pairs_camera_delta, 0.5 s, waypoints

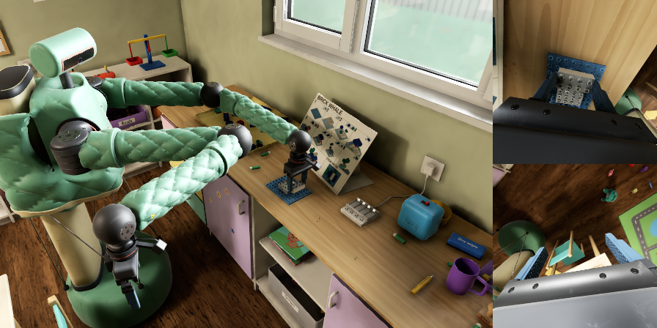R -278 299 894, 3 81 58, 24 56 -79, 110. L 208 86 1476, 3 81 59, -82 35 -45, 62. Camera 1712, -3 -81 -58

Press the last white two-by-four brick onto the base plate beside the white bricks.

R: position x=+0 y=+0 z=+0 | L: position x=-1 y=+16 z=+13 rotation rx=+0.0 ry=-0.1 rz=+0.0 grip=-10
